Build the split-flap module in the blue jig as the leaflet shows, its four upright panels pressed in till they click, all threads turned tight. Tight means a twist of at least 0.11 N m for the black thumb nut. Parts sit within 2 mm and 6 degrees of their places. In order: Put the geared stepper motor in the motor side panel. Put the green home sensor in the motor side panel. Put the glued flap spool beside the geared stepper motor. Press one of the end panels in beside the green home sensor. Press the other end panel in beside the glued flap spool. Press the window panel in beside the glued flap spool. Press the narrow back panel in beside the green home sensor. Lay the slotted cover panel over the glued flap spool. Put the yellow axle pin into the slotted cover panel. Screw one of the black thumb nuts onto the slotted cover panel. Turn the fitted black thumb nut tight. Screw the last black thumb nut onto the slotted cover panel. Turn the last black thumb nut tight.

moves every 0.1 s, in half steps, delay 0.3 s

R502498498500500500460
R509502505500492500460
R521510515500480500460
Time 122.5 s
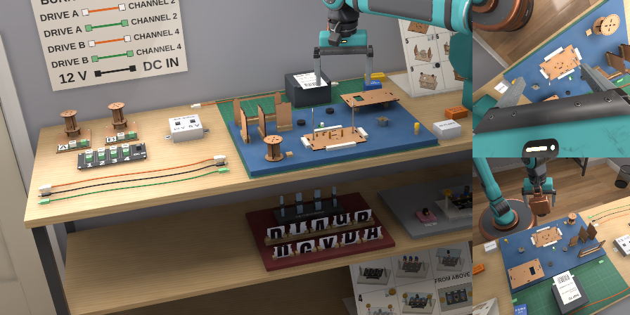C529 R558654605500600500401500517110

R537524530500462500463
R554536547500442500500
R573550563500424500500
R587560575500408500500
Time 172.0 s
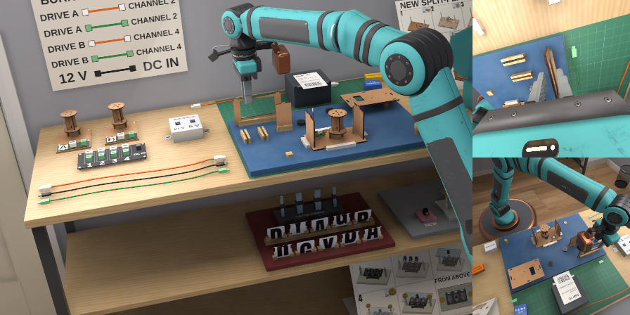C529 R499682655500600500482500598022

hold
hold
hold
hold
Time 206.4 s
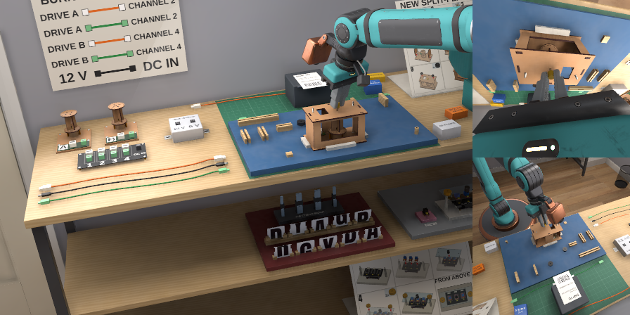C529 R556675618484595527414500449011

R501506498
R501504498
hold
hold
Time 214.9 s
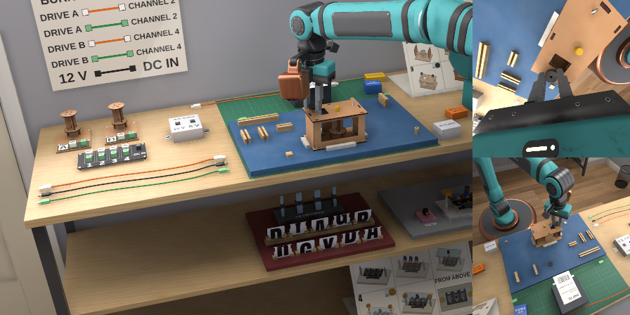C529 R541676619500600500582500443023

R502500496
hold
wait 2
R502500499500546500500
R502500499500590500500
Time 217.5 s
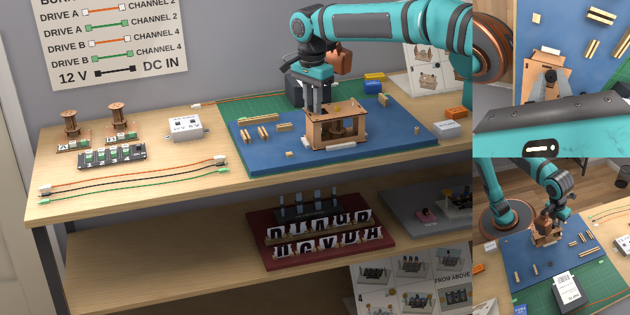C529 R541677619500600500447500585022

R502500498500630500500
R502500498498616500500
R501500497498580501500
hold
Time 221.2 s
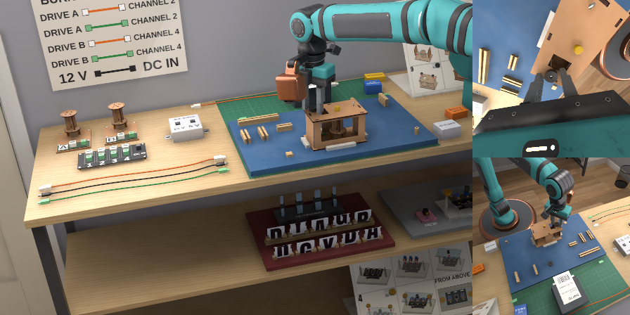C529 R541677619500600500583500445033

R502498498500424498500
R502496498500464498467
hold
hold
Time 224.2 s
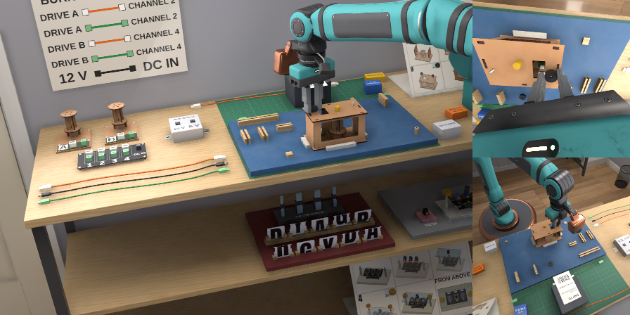C529 R541677619500600500407500463023

R501502498500640500500
R501502497500640500500
R500502497498642501500
R501502496499642501500
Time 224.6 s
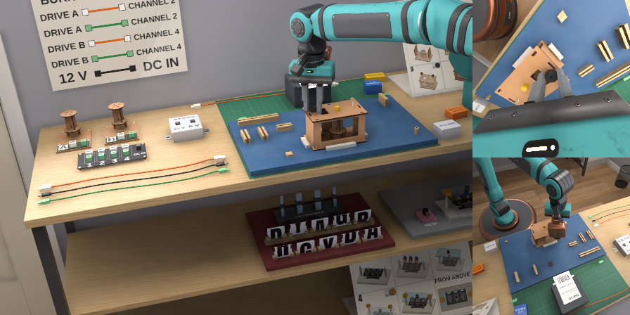C529 R541677619500600500409500542023

R502502497499642502500
R501502496500640500500
R502502498500638500500
R502502498500630500500
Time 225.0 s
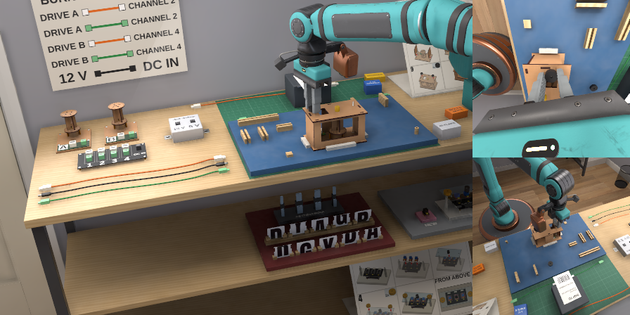C529 R541677619500600500469500595023

R501502498498592501500
R501502497500550500500
hold
hold
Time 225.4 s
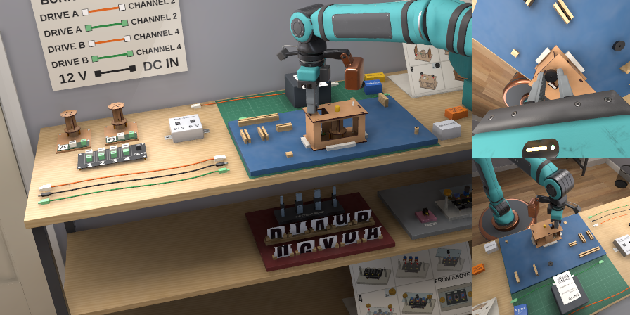C529 R541677619500600500546500589023

hold
hold
R500500497500456500510
R500498497500410500500
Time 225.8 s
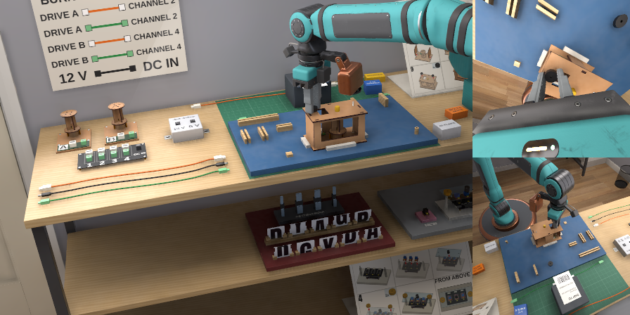C529 R541677619500600500564500577023

R500498497500376500500
R504494498500364500500
R503496497500362500500
R502496498500362500500
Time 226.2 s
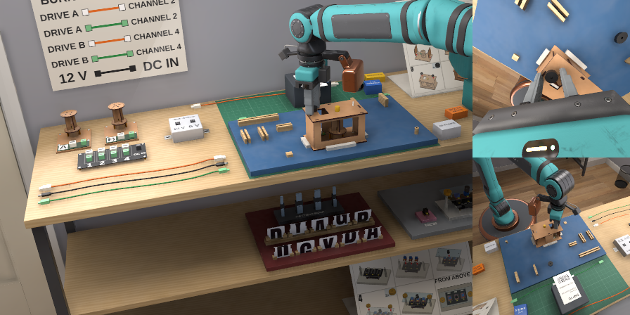C529 R541677619500600500539500592033

R502498498502362500500
R501496498502362501500
R502496496502362501500
R503496497500362500500
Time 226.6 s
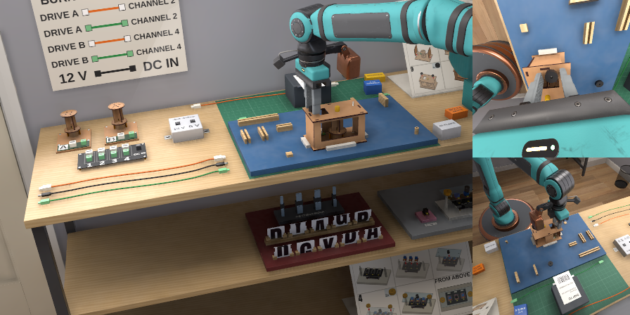C529 R541677619500600500461500592033

R503498498500360500500
R502498499500360500500
R501498498501362502500
R502496498502362502500
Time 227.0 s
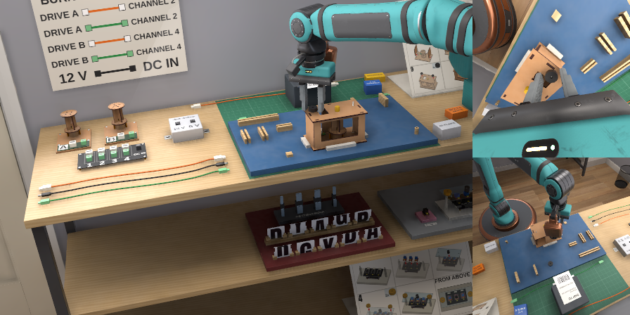C529 R541677619500600500407500536033

R502496498502362502500
R501496498502362501500
R501498498500362500500
R501498499500362500500
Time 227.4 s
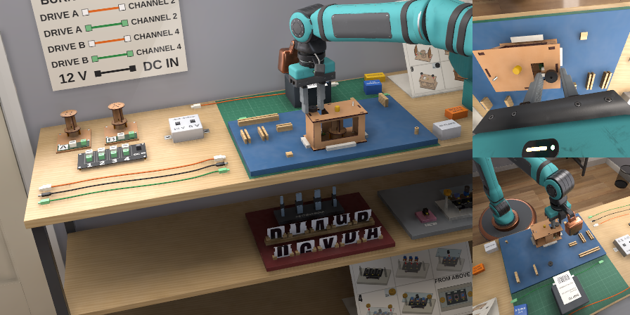C529 R541677619500600500409500458033

R502498499500360500500
R501496497500360500500
R501496498500362500500
R502496498500362500500
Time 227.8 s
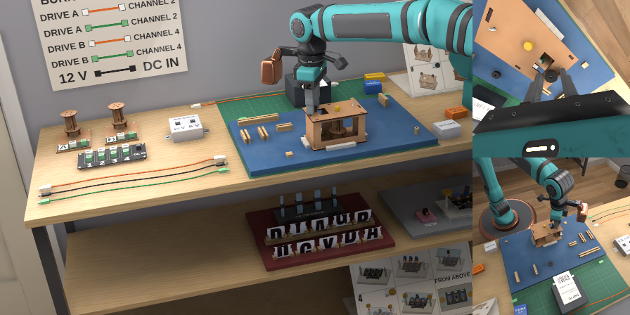C529 R541677619500600500468500405033

R502498498500362500500
R501498498500362500500
R501498498500362500500
R501498499500362500500
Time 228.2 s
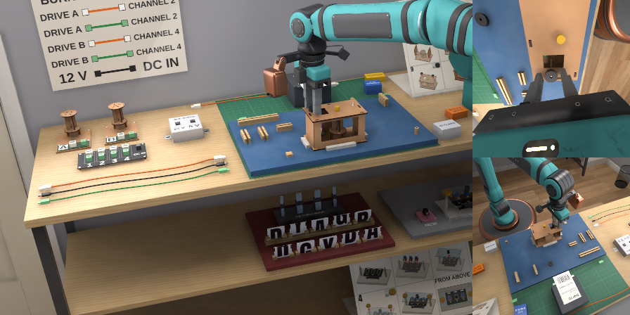C529 R541677619500600500546500411033

R503496498500362500500
R501496497502360499500
R502496498502382498500
R500498498500424498500
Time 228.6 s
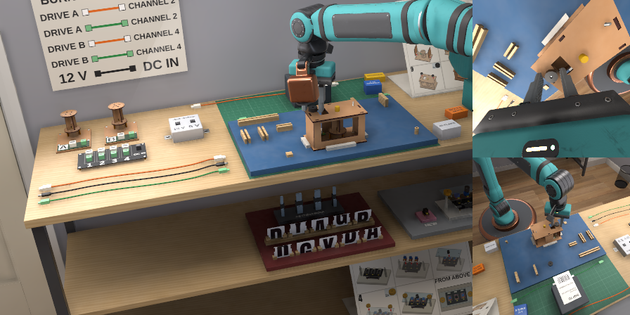C529 R541677619499600500596501471033

R500498498500464500466
hold
R503496497500498500500
hold
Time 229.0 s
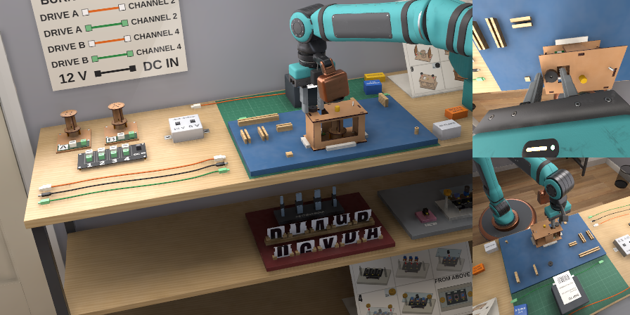C529 R541677619500600500595500532033

R503498497500522500500
R501498496500564500500
R501500496500604500500
R502500499500628500500
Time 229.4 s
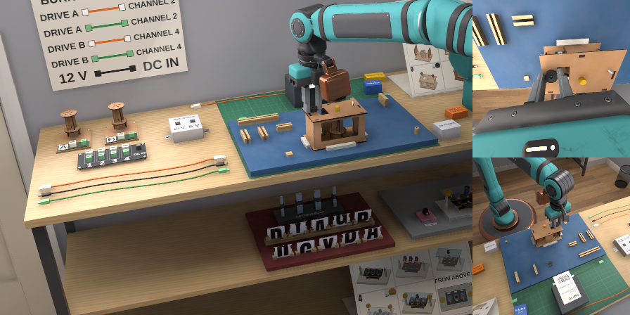C529 R541677619500600500594500534024

R502500498498636500500
R502500498498640500500
R501500497500640500500
R501500497500640500500
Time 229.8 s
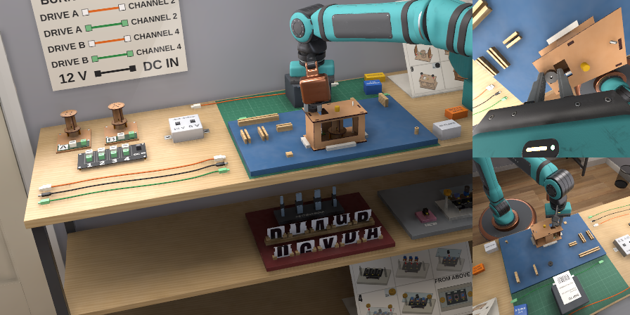C529 R541677619500600500597500478024

R502500496500640500500
R502500497500642500500
R502500496499642502500
R500500498500640500500
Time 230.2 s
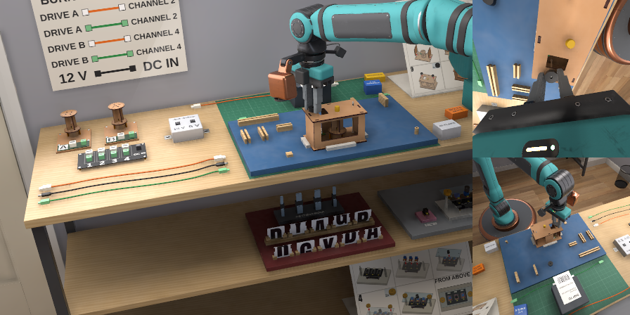C529 R541677619500600500551500414024

R502500498500640500500
R502500498500640500500
R501500497500640500500
R501500497500640500500
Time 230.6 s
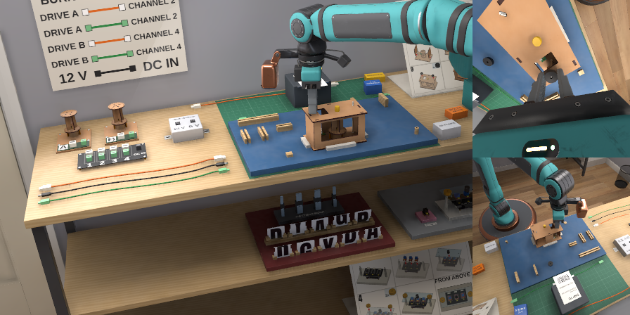C529 R541677619500600500472500404024

R501500499500640500500
R501500498500640500500
R501500498499640502500
R502500498500640502500
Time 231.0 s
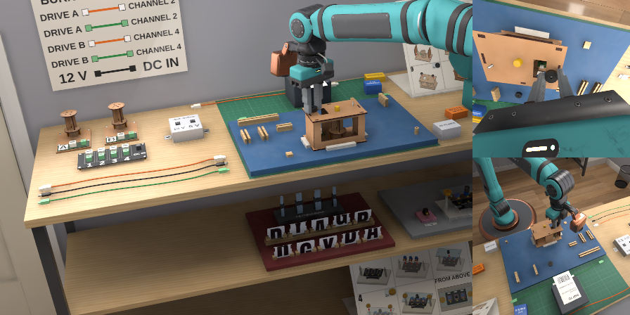C529 R541677619500600500411500454024

R502500498500642500500
R501500498500642500500
R501500497500640500500
R502500496500640500500
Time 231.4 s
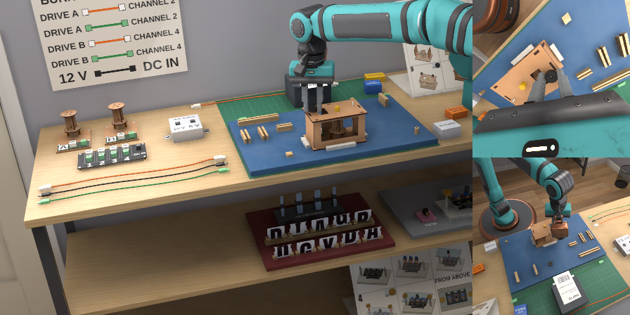C529 R541677619500600500406500533024

R503500497500640500500
R502500497500640500500
R503500499500640500500
R502500498498638500500
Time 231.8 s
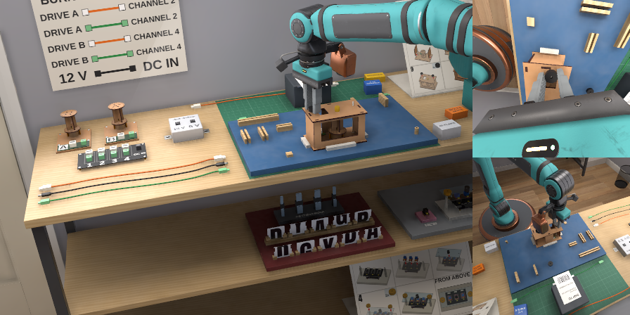C529 R541677619500600500460500592024

R502500498498628500500
R501500498500590500500
R503500496500548500500
hold
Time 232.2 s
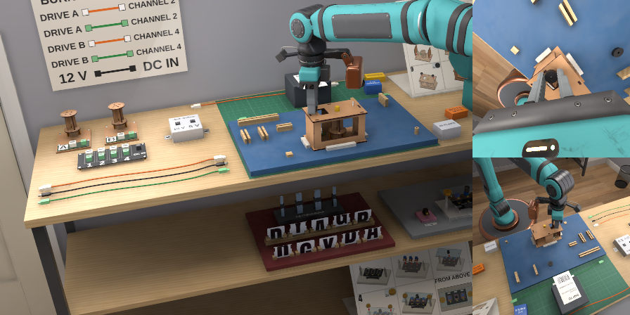C529 R541677619500600500538500592024

hold
hold
hold
R503498497500454500510
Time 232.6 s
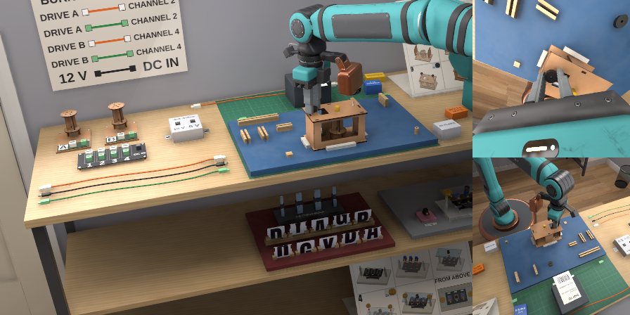C529 R541677619500600501564500577024

R502496496500410500509
R502496496500376500500
R501496497500364500500
R501496497500362500500
R502498498500360500500
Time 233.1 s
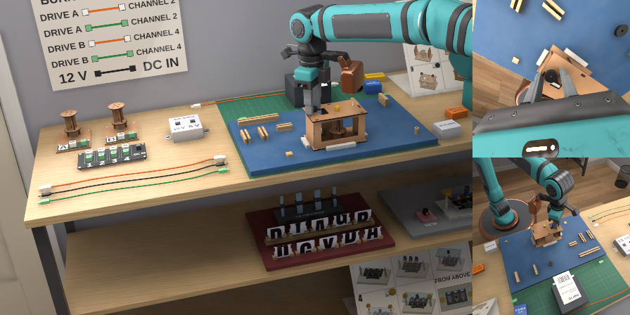C529 R541677619500600500548500588034

R502496498502362500500
R501498498502362501500
R501496498502362501500
R501498498500360500500
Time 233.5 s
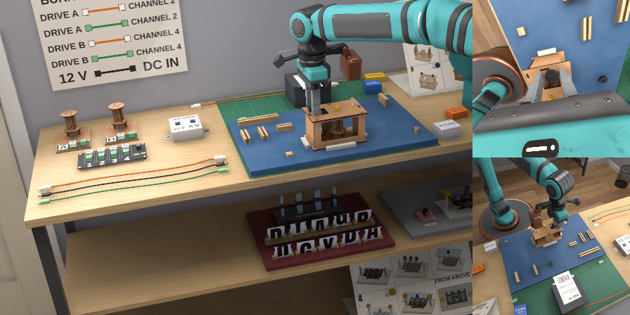C529 R541677619500600500471500596033

R502496499500360500500
R502498499500362500500
R501496498502362501500
R502498498502362502500
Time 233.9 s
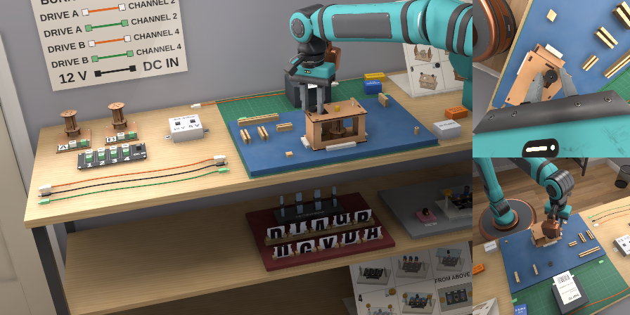C529 R541677619500600500411500545033

R503496496502362500500
R503498497500362500500
R501496498500362500500
R501498499500362500500
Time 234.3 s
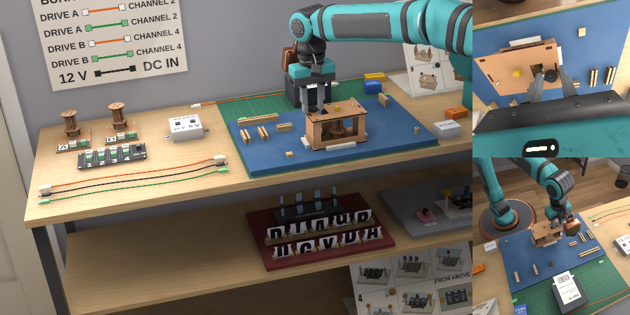C529 R541677619500600500406500467033

R502496499500360500500
R501498497500360500500
R501496498500362500500
R502498498500362500500
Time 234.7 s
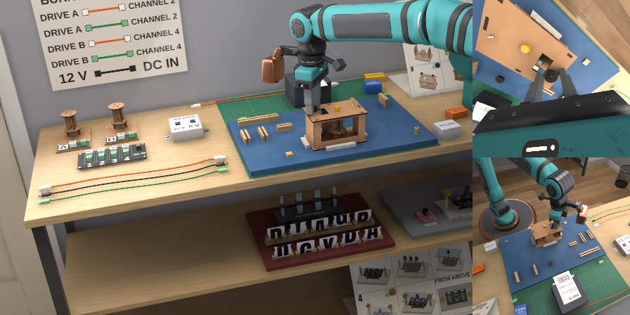C529 R541677619500600500458500409033

R502496498500362500500
R501498498500362500500
R501496498500362500500
R501498499500362500500
